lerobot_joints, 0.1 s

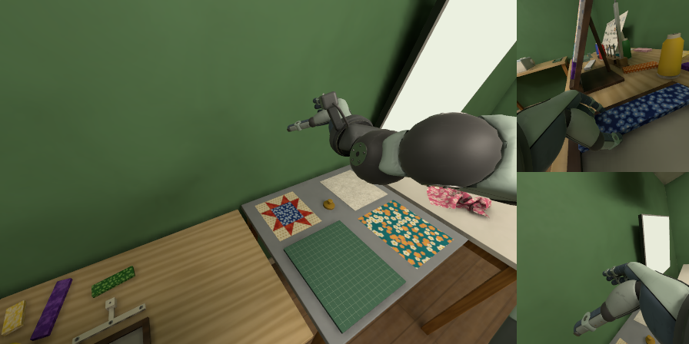R joints 157 51 69 128 76 32 53, 509 -215 627, 83 45 -31, 54 -79 28, 81, tips 13 -10 103, 18 89 104, 3 90 105, -11 90 102. L joints 64 61 20 122 -33 100 22, 220 434 24, 55 25 -80, 29 -95 -10, 27, tips 13 -12 105, 13 -65 106, 6 -38 52, -9 -36 47. Torso joints 811. Base. Head -14 36. Camera 137 -20 779, 78 -20 -60, -24 -97 0
{"right_j1.pos": 157.4, "right_j2.pos": 51.5, "right_j3.pos": 69.2, "right_j4.pos": 128.4, "right_j5.pos": 75.6, "right_j6.pos": 31.9, "right_j7.pos": 53.0, "right_grip.pos": 100, "right_thumb_x.pos": 12.5, "right_thumb_y.pos": -10.3, "right_thumb_z.pos": 103.3, "right_index_x.pos": 17.8, "right_index_y.pos": 89.0, "right_index_z.pos": 104.3, "right_middle_x.pos": 3.3, "right_middle_y.pos": 89.6, "right_middle_z.pos": 105.3, "right_ring_x.pos": -10.6, "right_ring_y.pos": 89.9, "right_ring_z.pos": 102.2, "left_j1.pos": 64.0, "left_j2.pos": 60.6, "left_j3.pos": 20.2, "left_j4.pos": 121.9, "left_j5.pos": -32.7, "left_j6.pos": 100.2, "left_j7.pos": 22.0, "left_grip.pos": 33, "left_thumb_x.pos": 13.1, "left_thumb_y.pos": -11.9, "left_thumb_z.pos": 104.6, "left_index_x.pos": 12.8, "left_index_y.pos": -65.2, "left_index_z.pos": 105.6, "left_middle_x.pos": 5.5, "left_middle_y.pos": -37.8, "left_middle_z.pos": 52.5, "left_ring_x.pos": -8.7, "left_ring_y.pos": -36.1, "left_ring_z.pos": 47.1, "t1.pos": 811.1, "forward.pos": 0.0, "left.pos": 0.0, "turn_left.pos": 0.0, "pan.pos": -14.0, "tilt.pos": 36.5}

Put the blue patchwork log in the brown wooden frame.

{"right_j1.pos": 157.4, "right_j2.pos": 51.5, "right_j3.pos": 69.2, "right_j4.pos": 128.4, "right_j5.pos": 75.7, "right_j6.pos": 31.8, "right_j7.pos": 53.1, "right_grip.pos": 100, "right_thumb_x.pos": 12.5, "right_thumb_y.pos": -10.3, "right_thumb_z.pos": 103.3, "right_index_x.pos": 17.8, "right_index_y.pos": 89.0, "right_index_z.pos": 104.3, "right_middle_x.pos": 3.3, "right_middle_y.pos": 89.6, "right_middle_z.pos": 105.3, "right_ring_x.pos": -10.6, "right_ring_y.pos": 89.9, "right_ring_z.pos": 102.2, "left_j1.pos": 64.2, "left_j2.pos": 60.8, "left_j3.pos": 19.8, "left_j4.pos": 121.5, "left_j5.pos": -32.7, "left_j6.pos": 99.6, "left_j7.pos": 22.3, "left_grip.pos": 34, "left_thumb_x.pos": 13.4, "left_thumb_y.pos": -11.9, "left_thumb_z.pos": 104.4, "left_index_x.pos": 13.1, "left_index_y.pos": -65.5, "left_index_z.pos": 105.5, "left_middle_x.pos": 5.5, "left_middle_y.pos": -37.3, "left_middle_z.pos": 52.8, "left_ring_x.pos": -8.7, "left_ring_y.pos": -35.6, "left_ring_z.pos": 47.2, "t1.pos": 811.1, "forward.pos": -0.1, "left.pos": 0.1, "turn_left.pos": 0.0, "pan.pos": -14.0, "tilt.pos": 36.5}
